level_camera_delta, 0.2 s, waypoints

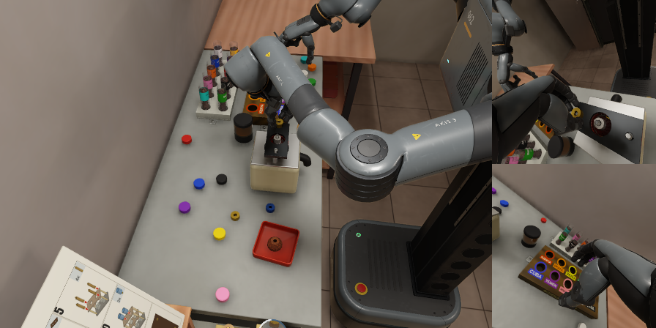R 134 646 967, -1 100 0, -99 -1 16, 73, tips 17 2 123, 28 91 125, 6 91 125, -13 40 67. L 75 660 711, -1 100 -2, -74 -2 -67, 23, tips 16 -27 124, 25 -65 124, 6 -66 124, -14 -43 56. Base. Camera 1642, -2 76 65, 100 2 0

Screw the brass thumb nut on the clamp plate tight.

R500500500500500500501t500500500i500501500m500501500r500500500 L502500502501446500502t500500500i500499500m500500500r500501504
